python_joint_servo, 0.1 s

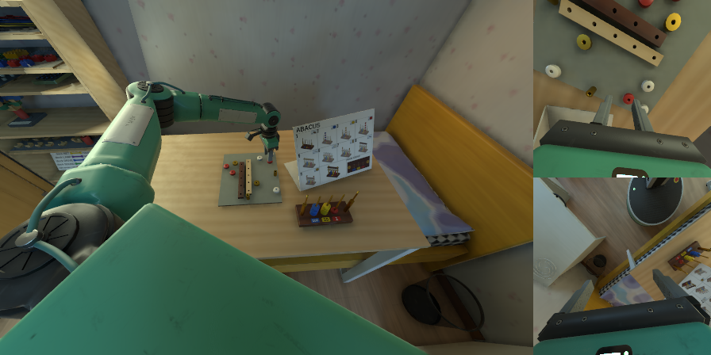R joints 7 113 20 120 -56 100 -144, 375 -418 462, 0 0 -100, 0 100 0, 110. L joints 87 42 -108 82 91 -71 -3, 661 300 78, -1 1 -100, 68 73 0, 37. Torso joints 673. Base. Head 27 51. Camera 123 34 658, 56 29 -78, 45 -89 0
right.servo_j([0.126, 1.964, 0.351, 2.098, -0.982, 1.753, -2.514])
right.gripper.move(0.110)
left.servo_j([1.524, 0.739, -1.879, 1.427, 1.582, -1.238, -0.054])
left.gripper.move(0.037)
torso.move(0.673)
base.move(0.000, 0.000, 0.000)
head.move(0.470, 0.889)

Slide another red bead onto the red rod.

right.servo_j([0.127, 1.966, 0.352, 2.096, -0.979, 1.756, -2.514])
left.servo_j([1.498, 0.706, -1.880, 1.341, 1.589, -1.216, -0.103])
head.move(0.467, 0.888)
